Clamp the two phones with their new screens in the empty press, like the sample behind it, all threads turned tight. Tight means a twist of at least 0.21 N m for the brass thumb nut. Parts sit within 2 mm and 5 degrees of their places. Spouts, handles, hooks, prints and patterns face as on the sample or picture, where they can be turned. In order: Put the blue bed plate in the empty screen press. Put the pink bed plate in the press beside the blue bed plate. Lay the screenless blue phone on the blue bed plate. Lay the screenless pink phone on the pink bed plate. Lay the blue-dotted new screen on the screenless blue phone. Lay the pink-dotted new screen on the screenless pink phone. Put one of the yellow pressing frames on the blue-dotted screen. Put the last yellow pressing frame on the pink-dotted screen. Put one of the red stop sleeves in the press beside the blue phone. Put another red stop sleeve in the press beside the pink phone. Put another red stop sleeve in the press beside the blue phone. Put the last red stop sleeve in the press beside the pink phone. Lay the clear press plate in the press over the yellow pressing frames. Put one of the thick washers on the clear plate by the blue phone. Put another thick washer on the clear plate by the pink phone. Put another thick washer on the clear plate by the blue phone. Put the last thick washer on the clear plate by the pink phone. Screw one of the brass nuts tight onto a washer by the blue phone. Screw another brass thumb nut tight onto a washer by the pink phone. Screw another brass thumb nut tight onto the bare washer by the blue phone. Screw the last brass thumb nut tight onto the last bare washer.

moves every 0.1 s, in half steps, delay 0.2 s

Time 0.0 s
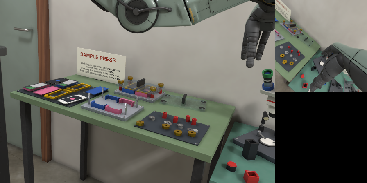C518 R585529441500600500531500595115t519487648i527625649m505626650r484626645e500502418

hold
Rm500498500
Ri497500500m500477498r500488501
Ri495500500m501448482r500451492
Ri493500499m502435455r502430465
Rm502452449r503439438
Rm502479463r504471444
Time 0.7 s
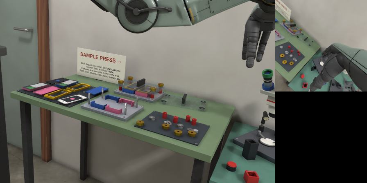C518 R585529441500600500531500595099t519487648i524624649m506586640r483593643e500502418

Rm501495485
Rm501498492
Ri500501500m500500495
R491502507t500503501i500497500m500500496r500500499
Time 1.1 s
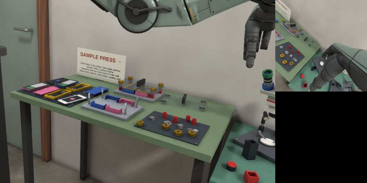C518 R585529441500600500531500595080t520487647i520621650m508553595r487548581e500502418

R478506519t500507501i500494500
R458512535500498500500t500510501i500491500
R439518551t500511500i500490500
R428522560500498500500t500510500i500490500
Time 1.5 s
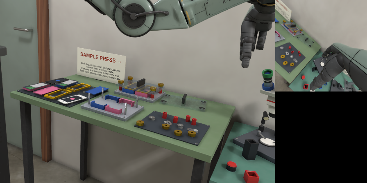C518 R580530445500600500530500595070t520494649i520614650m508552590r487548580e497508420

R425524565t500511500i500489500
R420524563500498502500t500511500i500490500
R418524559t500511500i500495500
R418524555500496502500t500504500i500496500
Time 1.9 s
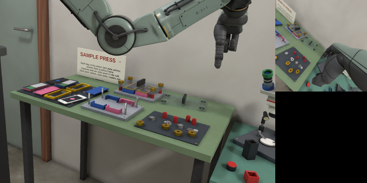C518 R565535457501600500530500595053t520505649i520602650m508552590r487548580e487518425

R413524552t500503500
R410526546i500497500
R408526542500498502500t500511499i500489499m500500497r500500497
R407524536t500502500i499500500m500500499r499500500
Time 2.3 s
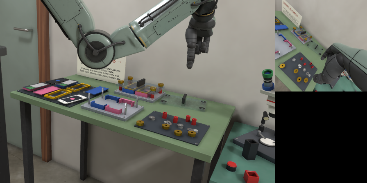C518 R546540469501600500528500596043t520513649i520597650m508552590r487548580e473530431

R405524531502496502500r500500501
R403524529m500500502
R402524527500498502500m500500501
R406524522
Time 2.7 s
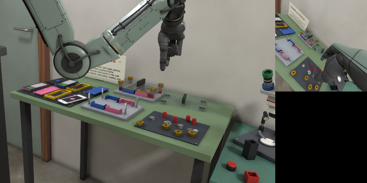C518 R524546476501600500526500597039t520516649i519596650m508552589r487548580e456539433

R412522520500498502500
R431516516
R457510511500498502500
R476506505
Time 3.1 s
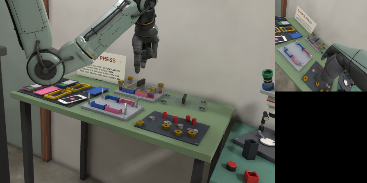C518 R504550481501600500525500597040t520515649i519597650m508552590r487548580e437545432

R490504501
R498502500
hold
hold
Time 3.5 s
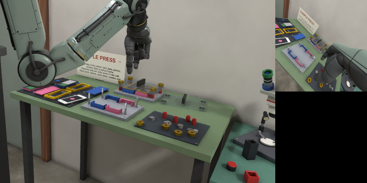C518 R499552482500600500524500597040t520515649i519597650m508552590r487548580e431547431

R500500500
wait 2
R493502511500494500500
R487504526500488500500
R477516547502480500500
R469528564502470500500
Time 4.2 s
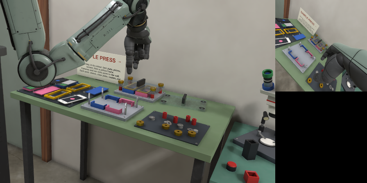C518 R499552482500600500523500597040t520515649i519597650m508552590r487548580e431547431

R462534573502466498500
R460534579504464498500
R458536579504462500500
R460536579504464500500
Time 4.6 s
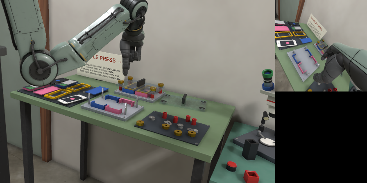C518 R492557495501600500502500600040t520515649i519597650m508552590r487548580e431547433

R460536579504464500500
R458536579504462498500
R458536579504464498500
R458536579504464500500
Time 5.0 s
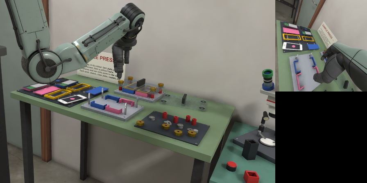C518 R483565513501600502474498597040t520515649i519597650m508552590r487548580e432546438

R460536579504464500500
R460536579504464498500
R460536579504462498500
R460536579504462498500
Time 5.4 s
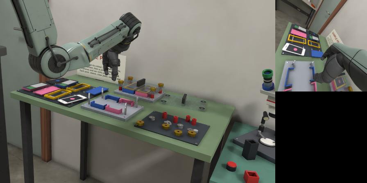C518 R473574530502600504448498585040t520515649i519597650m508552590r487548580e436544447

R458536579504464498500
R460538579504464498500
R462538575504466498500
R465536568504468498500
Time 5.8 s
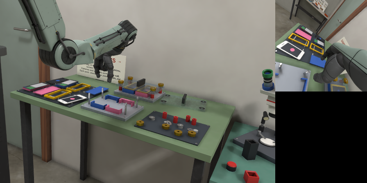C518 R463583550502600506424498564040t520515649i519597650m508552590r487548580e440538463

R475528547504476498500
R487520528502488498500
R493512513502496500500
R496504504502498500500
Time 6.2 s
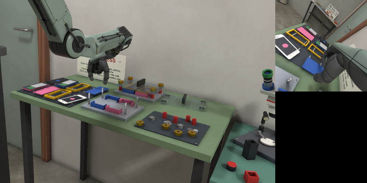C518 R456590562503600507412499548040t520515649i519597650m508552590r487548580e442533473

hold
hold
R500502500
hold
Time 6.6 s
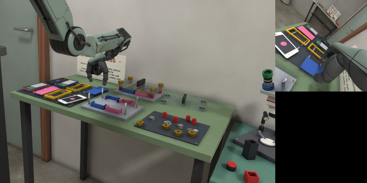C518 R456591564503600508411499546040t520515649i519597650m508552590r487548580e442532474

hold
hold
R500516500
R500532500
R500542502
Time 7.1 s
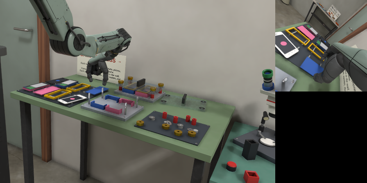C518 R456592564503600508411499546040t520515649i519597650m508552590r487548580e442532474

R500542502
R500532500
R500522500
hold
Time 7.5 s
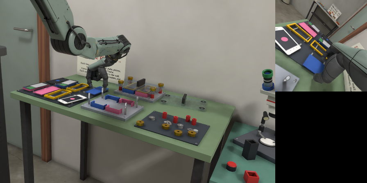C518 R456601564503600508411499546040t520515649i519597650m508552590r487548580e443531476

hold
R500504500
Rt500504500i501496500
Rt499506500i500495500
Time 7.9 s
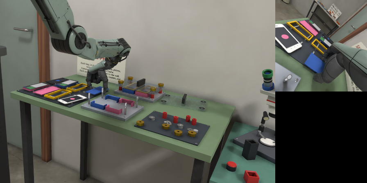C518 R456603564503600508411498546040t520515649i519597650m508552590r487548580e443531476

hold
Rt500504500i500495500
Rt500499500i500499500
Rt501503500i501495500m500500499r500500499
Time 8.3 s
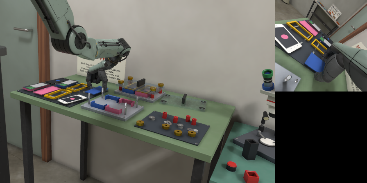C518 R455603564502600509411498546035t519519649i519595650m508552590r487548580e443531476

Rt501507499i502491499m500500496r500500496
Ri501491499
Rt500507499i501491499m500500496r500500496
Rm500500496r500500497
Rm500500496r500500497
Rm500500496r500500497
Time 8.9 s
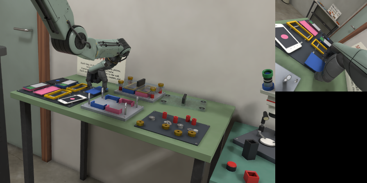C518 R455603564502600509411498546033t520521649i519594650m508552585r487548576e443531476

Rm500500496r500500497
R502496498m500500496r500501497
R502482500m500500497r500501497
R502468500m500501497r500501497
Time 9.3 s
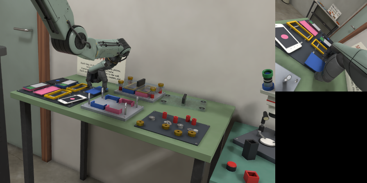C518 R455603564502600509411498546033t519521649i519594650m508552580r487548572e443531476

R500462496
R501460490m500501498r499501498
R506458483
R511460473
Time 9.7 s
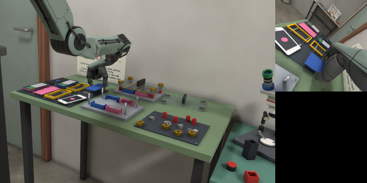C518 R456597563503600508411499546034t519521649i519593650m508553576r487550569e442532474

R516460458r500501500
R518466448
R520478442
R521488437
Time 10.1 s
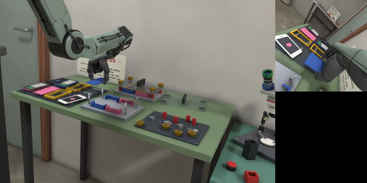C518 R459587556503600509411499546034t519521649i519593650m508554575r486551568e441536467

R523494437
R523498437
R523498435
R523498435
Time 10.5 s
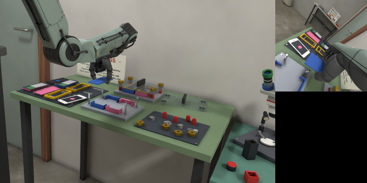C518 R463584544503600509411499546034t519521649i519593650m508554575r486551568e441539461

R523500437
R522506439500500502500
R520512445
R516524458
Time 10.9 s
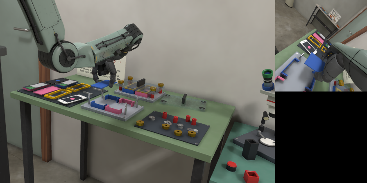C518 R469584529503600509411499546034t519521649i519593650m508554575r486551568e439542452

R507538475
R503544490
R502538498
R500524500
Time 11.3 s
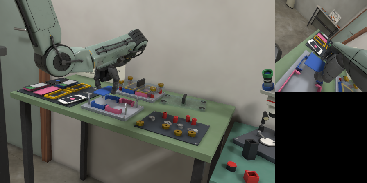C518 R472589520502600509411497546034t519521649i519593650m508554575r486551568e438543447

R500512500
R500504500
hold
hold
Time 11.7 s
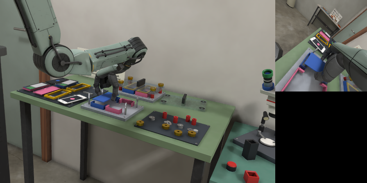C518 R472595520502600509411498546034t519521649i519593650m508554575r486551568e438543447

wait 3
R500506500498498498500
R500514498498498496500
R500516498498500498500
R498516500
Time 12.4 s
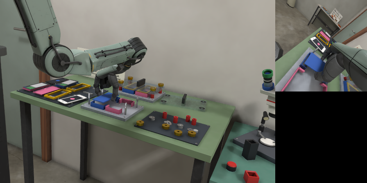C518 R472596519503600508411499545034t519521649i519593650m508554575r486551568e438543447

R500514502
R500514500
hold
R500502500
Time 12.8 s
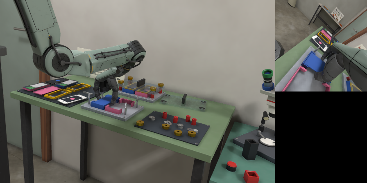C518 R472600519503600507411500545034t520521649i519593650m508554575r486551568e438543447

hold
hold
R498502498
R497502494
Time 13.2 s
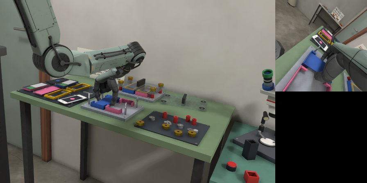C518 R472600519504600507411500545034t519521649i519593650m508554575r486551568e437543447

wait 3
Rt501504500i500496500
Rt501500500i500499500
Rt500499500i500501500
Rt500499500
Rt500499500i500501500
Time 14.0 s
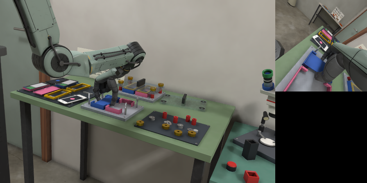C518 R472600519504600507411500545034t519520649i519594650m508554575r486551568e437544446

Rt500498500i500501500
Rt501496500i501503500
Rt501496500i501503500
Rt501496500i501503500
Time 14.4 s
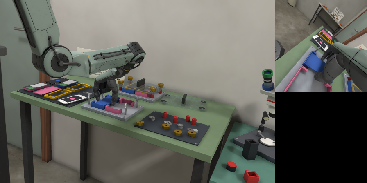C518 R472600519504600507411500545036t518519648i519595650m508554575r486551568e437544446

Rt500497500i500502500
R500490500i500502500
R500472500t500498500
R496454502i500499500m500499505r500498504
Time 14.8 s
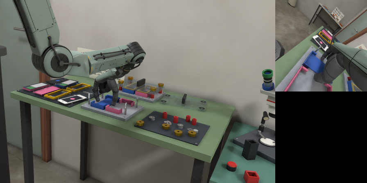C518 R472600519503600507411500545041t519516648i519598650m508554575r486551568e437544446

R492442503t501500500i500498500m500499507r500497507
R481444508502500500500i500499500m500499513r500498511
R463456514504500498500t501505500i501496500m500500509r500499507
R440472523504500498500t500502500i500498500m500500507r500500505
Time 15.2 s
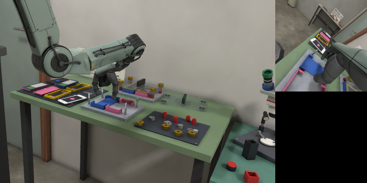C518 R471589519504600508411500545042t519514648i519598650m508552581r486549573e436544446

R417488533506500497500t500503500i500497500m500500502
R404498539506500499500t500499500i499500500m500500501
R399506537506500499500
R399512537508500497500i500501500
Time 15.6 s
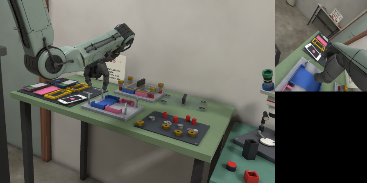C518 R458584524506599511411500546038t520517648i520595650m508552589r486548579e431545444

R400516539508500497500
R400516539508500499500
R399518537508500499500
R400520539508500499500
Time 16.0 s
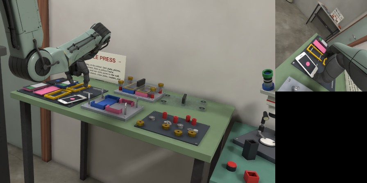C518 R436586532508599515411501546039t520516648i519596650m508552589r486548580e422547440

R402520539508500499500
R403520537508498499500
R409520534506498499500
R429518528506500499500
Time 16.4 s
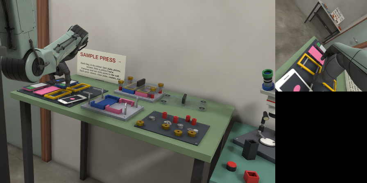C518 R411591542510597520411500545039t520516648i519596650m508552590r486548580e417547438

R456516519
R479514510
R490508503502500502500
hold
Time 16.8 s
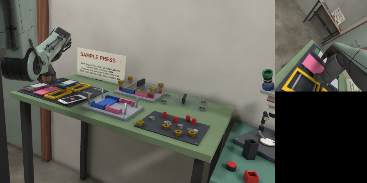C518 R398594547512597522411500545039t520516648i519596650m508552590r486548580e416547439

R498502500
hold
hold
hold
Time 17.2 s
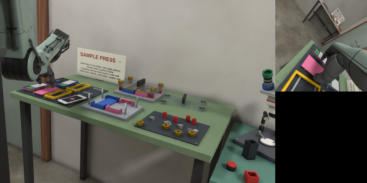C518 R396595547511597523411499545039t520516648i519596650m508552590r486548580e416547439

hold
R502502498505498510500
R502508498510494517500
R502514498507496513500
R502516500505498508500
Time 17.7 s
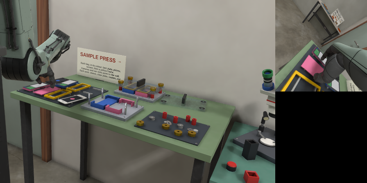C518 R396595547508597525411496545039t520516648i519596650m508552590r486548580e416547438

R500516500
R500514500
R504508498
R508500495
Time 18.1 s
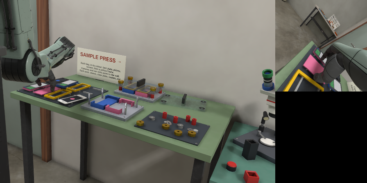C518 R396599547500596529410488542039t520516648i519596650m508552590r486548580e416547437

R506490497
R500484502498502496500
R494488505495504489500
R490494505492504485500
